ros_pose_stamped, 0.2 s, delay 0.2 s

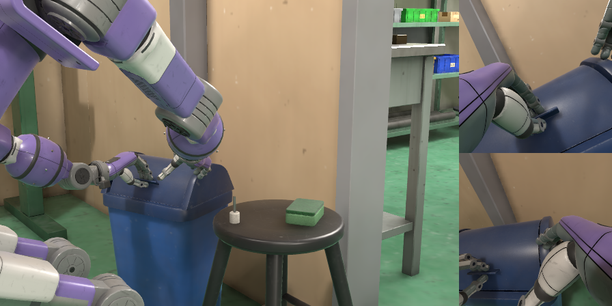R 570 320 499, -14 72 -68, 98 20 0, 96, tips 15 -12 123, 21 106 124, 4 107 126, -13 107 122. L 549 456 453, 74 8 -66, -63 -23 -74, 6, tips 15 -35 124, 21 -56 126, 4 -56 126, -12 -56 122. Camera -204 -940 878, 58 78 -22, 80 -60 -1
right_pose: {position: {x: 0.5703, y: 0.3195, z: 0.4994}, orientation: {x: -0.580, y: -0.709, z: -0.256, w: 0.309}}
right_gripper: {position: 0.0960}
right_thumb: {thumb_x: 0.0150, thumb_y: -0.0121, thumb_z: 0.1231}
right_index: {index_x: 0.0211, index_y: 0.1057, index_z: 0.1242}
right_middle: {middle_x: 0.0037, middle_y: 0.1071, middle_z: 0.1257}
right_ring: {ring_x: -0.0125, ring_y: 0.1067, ring_z: 0.1216}
left_pose: {position: {x: 0.5489, y: 0.4563, z: 0.4532}, orientation: {x: -0.725, y: 0.554, z: -0.296, w: 0.283}}
left_gripper: {position: 0.0060}
left_thumb: {thumb_x: 0.0153, thumb_y: -0.0350, thumb_z: 0.1244}
left_index: {index_x: 0.0209, index_y: -0.0563, index_z: 0.1257}
left_middle: {middle_x: 0.0041, middle_y: -0.0557, middle_z: 0.1258}
left_ring: {ring_x: -0.0124, ring_y: -0.0562, ring_z: 0.1218}

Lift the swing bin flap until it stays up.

right_pose: {position: {x: 0.5688, y: 0.3183, z: 0.4956}, orientation: {x: -0.583, y: -0.707, z: -0.248, w: 0.314}}
right_thumb: {thumb_x: 0.0149, thumb_y: -0.0120, thumb_z: 0.1231}
right_index: {index_x: 0.0211, index_y: 0.1056, index_z: 0.1243}
right_middle: {middle_x: -0.0003, middle_y: 0.1113, middle_z: 0.1253}
right_ring: {ring_x: -0.0126, ring_y: 0.1067, ring_z: 0.1216}
left_pose: {position: {x: 0.5473, y: 0.4545, z: 0.4696}, orientation: {x: -0.749, y: 0.563, z: -0.264, w: 0.230}}
left_gripper: {position: 0.0000}
left_thumb: {thumb_x: 0.0171, thumb_y: -0.0523, thumb_z: 0.1186}
left_index: {index_x: 0.0206, index_y: -0.0452, index_z: 0.1222}
left_middle: {middle_x: 0.0040, middle_y: -0.0489, middle_z: 0.1235}
left_ring: {ring_x: -0.0125, ring_y: -0.0494, ring_z: 0.1219}
